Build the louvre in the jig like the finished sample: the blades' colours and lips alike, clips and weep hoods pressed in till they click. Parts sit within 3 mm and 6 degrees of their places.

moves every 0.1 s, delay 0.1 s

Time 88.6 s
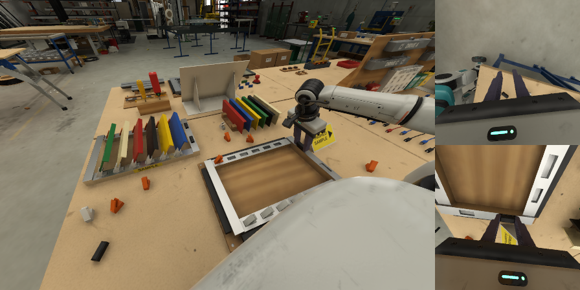C543 R592608364534593513464500593041e620538301 L384582245500600500426500567029e381525171 E466543

R499514500
hold
hold
R499508500
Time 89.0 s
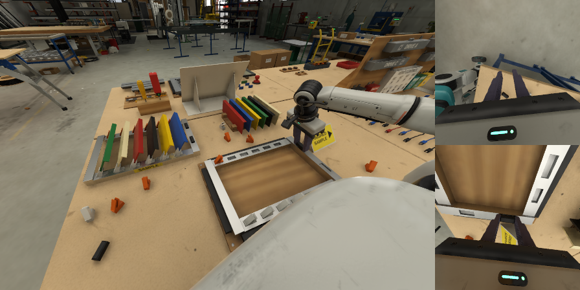C543 R592608365535593514464500593041e620538302 L384582245500600500426500567029e381525171 E466543

R499502500
R499499500
R499497500
hold
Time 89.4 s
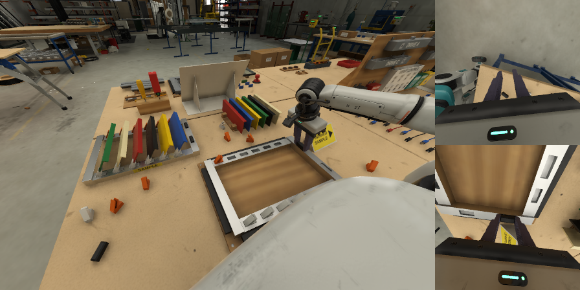C543 R592607364533594513464500593041e620538300 L384581245500600500426500567029e381525170 E466543

R500498500
hold
hold
hold
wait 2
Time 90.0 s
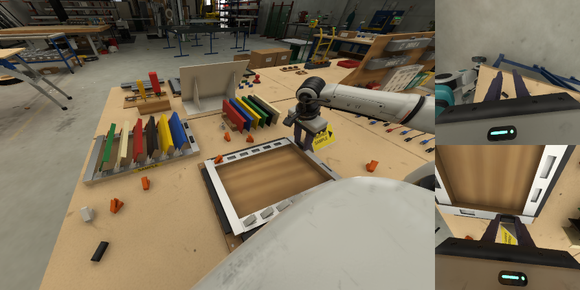C543 R592607364533594513464500593041e620538300 L384581245500600500426500567029e381525170 E466543

R500499500
R500497500
hold
hold
hold
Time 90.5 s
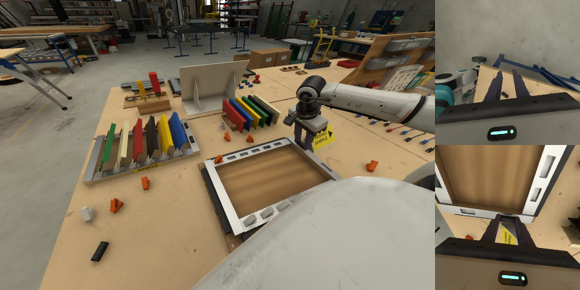C543 R592606364533594513464500593041e620538300 L384581245500600500426500567029e381525170 E466543

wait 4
R500499500
R500497500
hold
hold
hold
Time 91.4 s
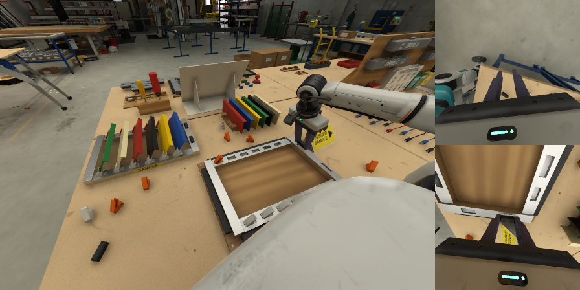C543 R592605364533594513464500593041e620538300 L384581245500600500426500567029e381525170 E466543

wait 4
R500498500
R500497500
hold
hold
R500500500
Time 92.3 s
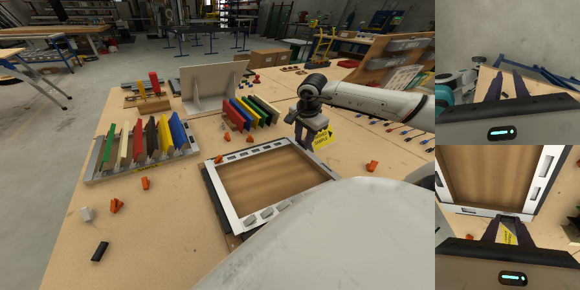C543 R592604364533594513464500593041e620538300 L384581245500600500426500567029e381525170 E466543

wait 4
R499502499
R498504499501499500500
R500506500
R503506501
R503506501
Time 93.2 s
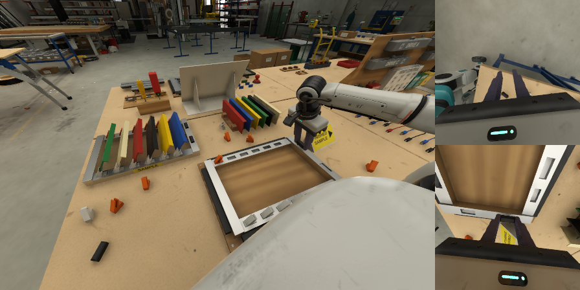C543 R591606364533593514463499593041e621538299 L384581245500600500426500567029e381525171 E466543

R500506500
R499506500
R499508500
R499512500
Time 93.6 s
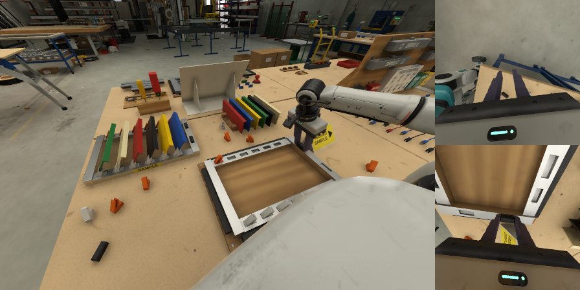C543 R592608364533593514463499593041e620538300 L384582245500600500426500567029e381525171 E466543

R499515500
R499516500
R499515500
R499508500
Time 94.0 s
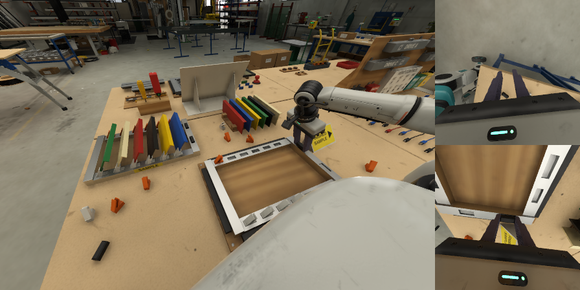C543 R592608365535593515463499593041e620538301 L384582245500600501426500567029e381525171 E466543

R499501500
R499498500
R499496500
hold
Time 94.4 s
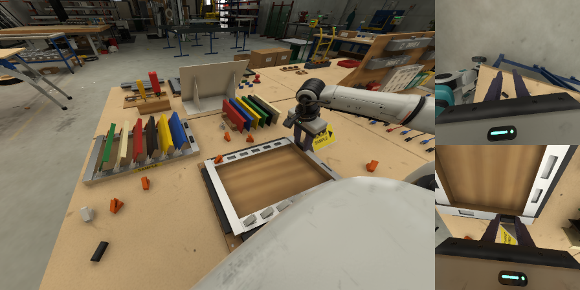C543 R592607364533594514463499593041e620538299 L384581245500600500426500567029e381525170 E466543

hold
R500500500
hold
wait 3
R500498500
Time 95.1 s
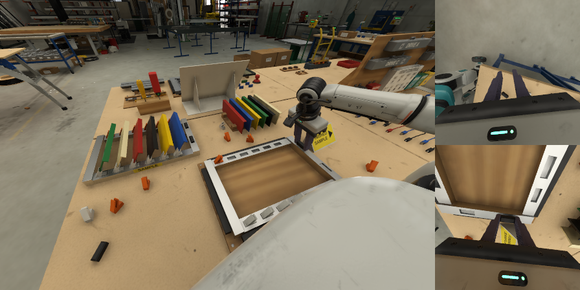C543 R592606364533593514463499593041e621538299 L384581245500600500426500567029e381525170 E466543

R500497500
hold
hold
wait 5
R500498500
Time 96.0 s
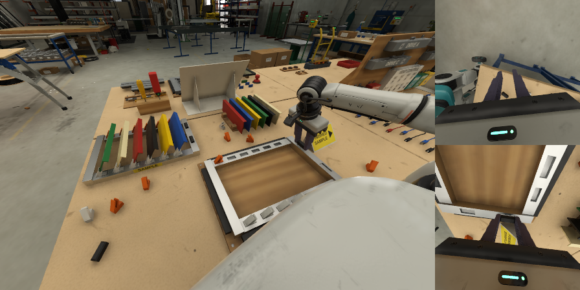C543 R592606364533593514463499593041e621538299 L384581245500600500426500567029e381525170 E466543

R500497500
hold
R500499500
hold
hold
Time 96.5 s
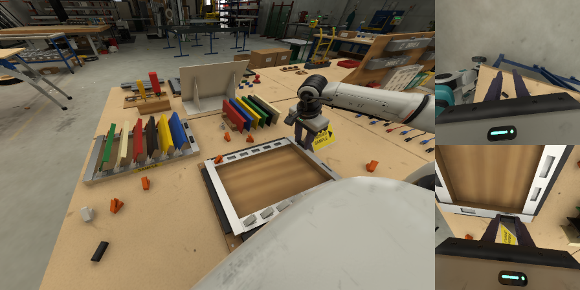C543 R592605364533593514463499593041e621538299 L384581245500600500426500567029e381525170 E466543

hold
hold
hold
R500499500
R500497500
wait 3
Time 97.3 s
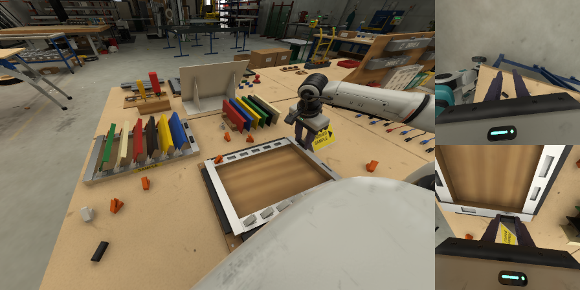C543 R592604364533593514463499593041e621538299 L384581245500600500426500567029e381525170 E466543

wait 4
R501501500497500506500e503505495 Le500499500
R502503500495500512500
R503504501494501515500
R503504500494501515500
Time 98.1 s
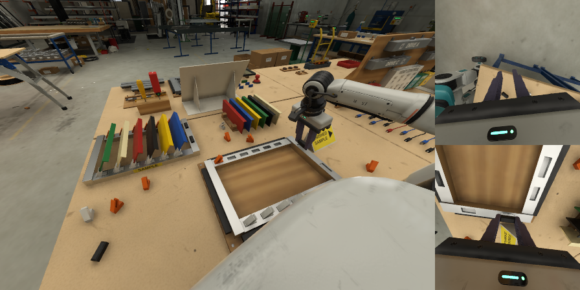C543 R592605364524596510463499593041e622539298 L384581245500600500426500567029e381525170 E466543

R502502501494500515500
R502502501495500514500
R502501500497501508500
hold
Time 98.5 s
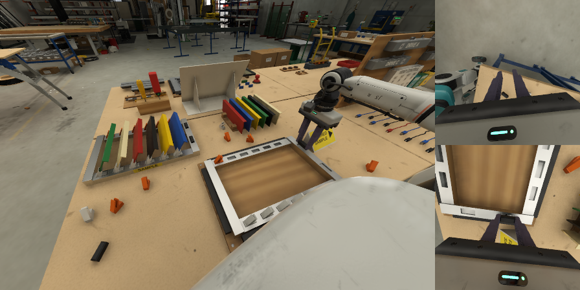C543 R593606364502600501464500593041e623540295 L384581245500600500426500567029e381525170 E466543

R500500500500500500500
hold
hold
R500500500
hold
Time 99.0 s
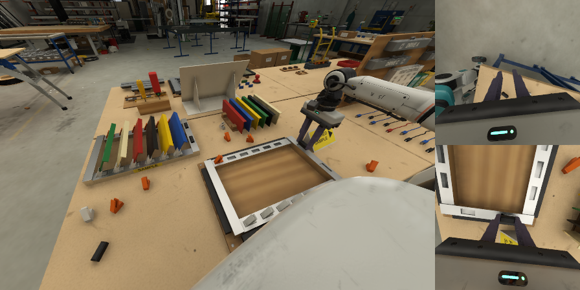C543 R594606364500600500465500594041e623540295 L384581245500600500426500567029e381525170 E466543

hold
R499503500500499500500
R499505501
R500506501
R501506501
R501506500
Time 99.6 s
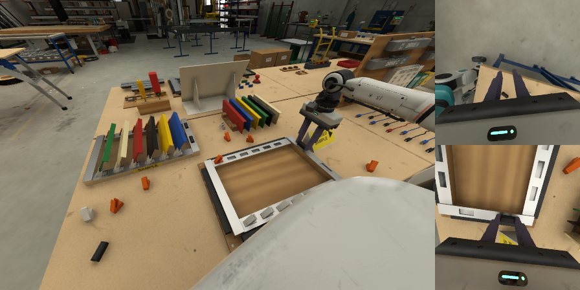C543 R593608365500600500464500593041e623539295 L384581245500600500426500567029e381525170 E466543

R500506500
R500506500
R500507500
R500510500500500500500
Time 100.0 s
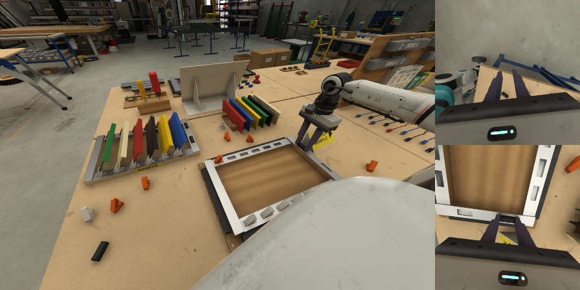C543 R594609365500600501464499593041e623539296 L384582245500600500426500567029e381525171 E466543

R500512500
R500512500
R500511500
R500506500
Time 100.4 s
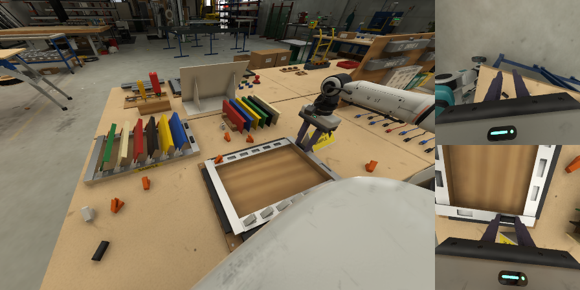C543 R594610365500600501464499593041e623539296 L384582245500600500426500567029e381525171 E466543

R500501500
R500498500
R500496500
hold
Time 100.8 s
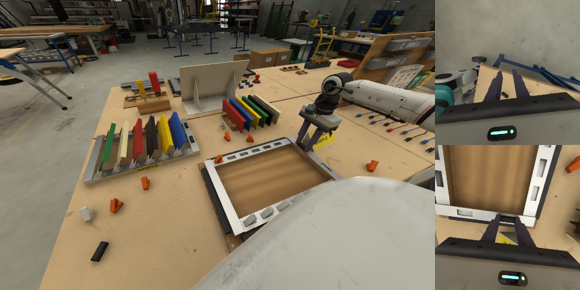C543 R594609364500600501464499593041e623539295 L384581245500600500426500567029e381525170 E466543

hold
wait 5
R499500500
R499502500500500501514
R500502500
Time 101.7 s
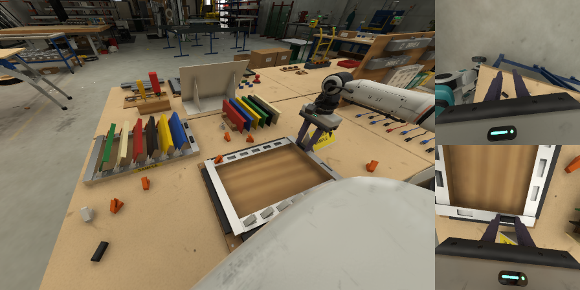C543 R594609365500600501464499593041e623539295 L384581245500600500426500567029e381525170 E466543

hold
hold
hold
R500500500500500500500
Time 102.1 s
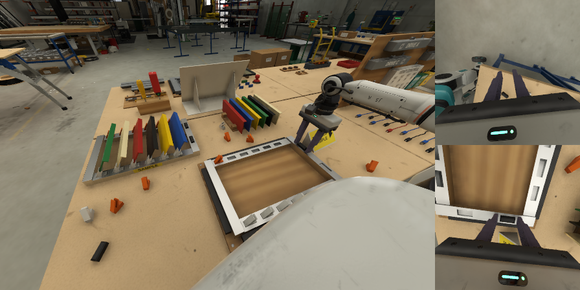C543 R594610365500600501464499593055e623539295 L384582245500600500426500567029e381525170 E466543

hold
hold
R501488499
R504476498500503500500
R516477494500514500500
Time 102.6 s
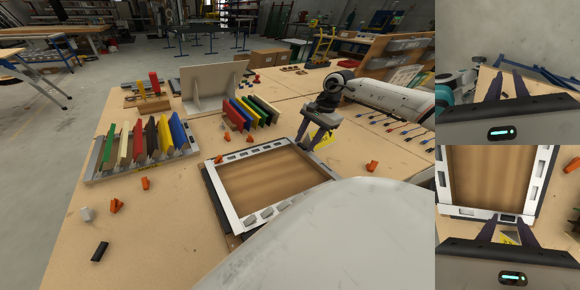C543 R594606364500600501464499593055e623539295 L384581245500600500426500567029e381525170 E466543

R528483491500525500483e506506486
R533491489499532500500
R531496489499535500500
R529499490500536500500
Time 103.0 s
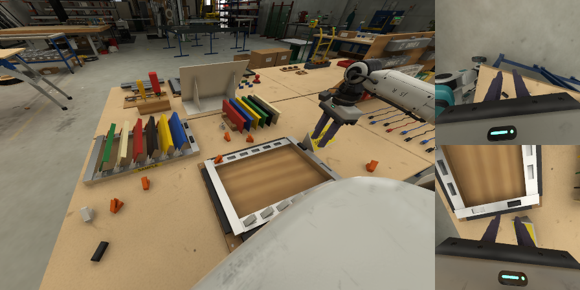C543 R605600361499600500503500600038e626541289 L384581245500600500426500567029e381525170 E466543

R529499490500536500500e505503486
R529500490500536500500e504505488
R529501490500536500500e504503487
R529501490500536499500e503503490
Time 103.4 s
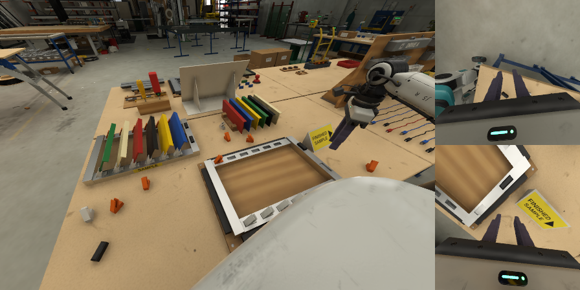C543 R618599356499600501555500583038e628542283 L384581245500600500426500567029e381525170 E466543

R529500490499536499500
R529500490500536500500
R529500490500536500500
R529499490500536500500e502502492
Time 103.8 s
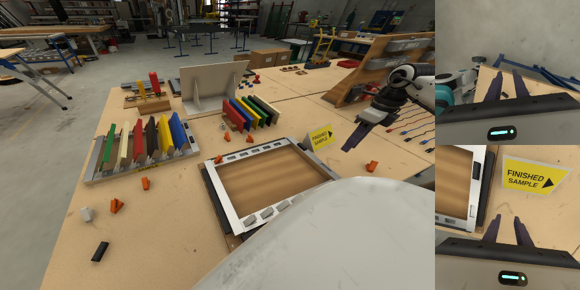C543 R631600352499600500591500542038e629543278 L384582245500600500426500567029e381525170 E466543

R529500490500536499500e501505493
R529500490500536499500e501504495
R530501490500536500500
R533502489500534499500
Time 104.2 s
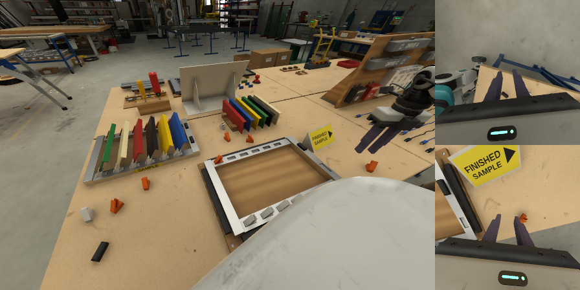C543 R644600348499600500599501488038e630544275 L384582245500600500426500567029e381525170 E466543

R533504489500531499500
R525510492500520499500
R516514495500508500500
R507510498e500505501
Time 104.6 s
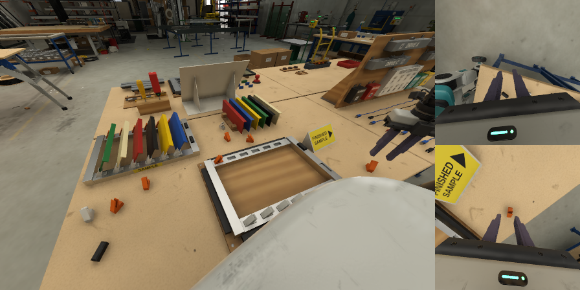C543 R656603344500600500588500452038e630544274 L384582245500600500426500567029e381525170 E466543

R502504499500500499500
hold
hold
hold
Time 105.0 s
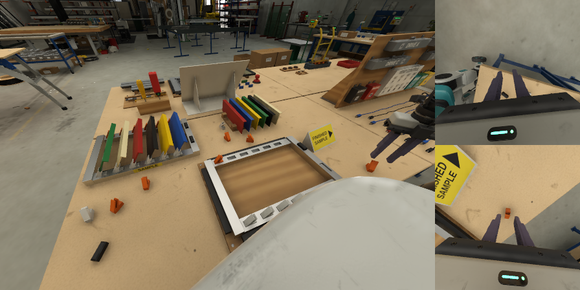C543 R657604343500600500587500451038e630545274 L384581245500600500426500567029e381525170 E466543

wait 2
R500513500
R500526501
R500528501500500501500
R500523500
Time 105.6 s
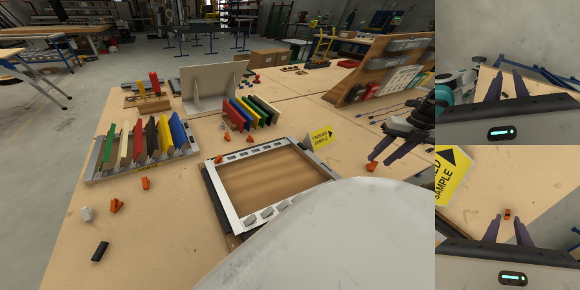C543 R657610343501600500587499451038e630546273 L384581245500600500426500567029e381525170 E466543

R500513500
R500504500
hold
R500500500500500500462
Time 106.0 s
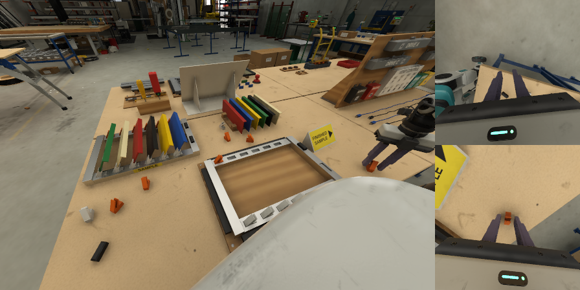C543 R657616343500600500587500451038e630547274 L384581245500600500426500567029e381525170 E466543

hold
hold
hold
hold
hold
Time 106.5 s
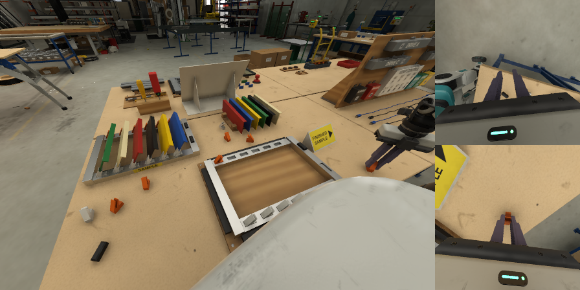C543 R657616343500600500587500451015e630547274 L384581245500600500426500567029e381525170 E466543

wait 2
R499487500e500500499
R497472501500501500500e500498499
R489462504500504500500
R478459507499507500500
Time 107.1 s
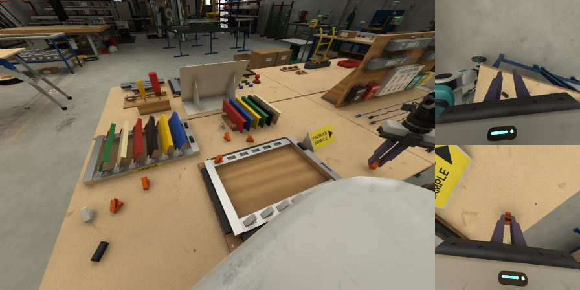C543 R657610344500600500587501451015e630546273 L384581245500600500426500567029e381525170 E466543

R463468512499510500500
R452481516500512500500
R446492518500512500500
R444498519499513501500
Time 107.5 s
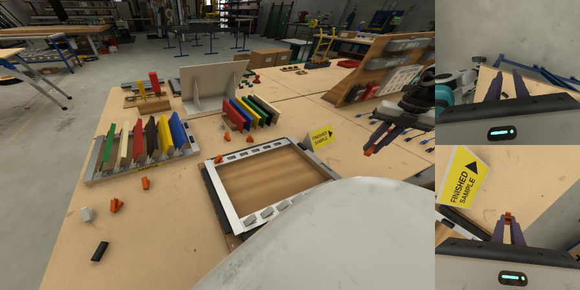C543 R642597348500600500579500439015e630543275 L384581245500600500426500567029e381525171 E466543

R444500519500513501500
R444501518500513501500
R444500518500513501500
R445500519500513501500
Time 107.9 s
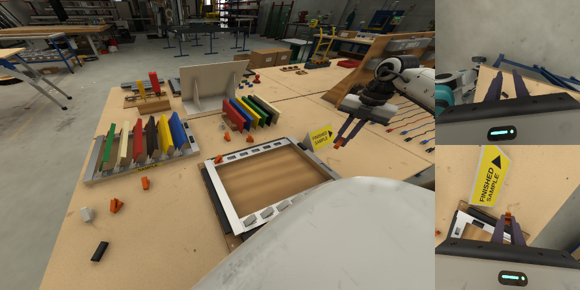C543 R617596356500600500566500425015e628541283 L384581245500600500426500567029e381525170 E466543

R445500518500513501500
R445500518500513500500
R445501518500512500500
R445503518501512501500
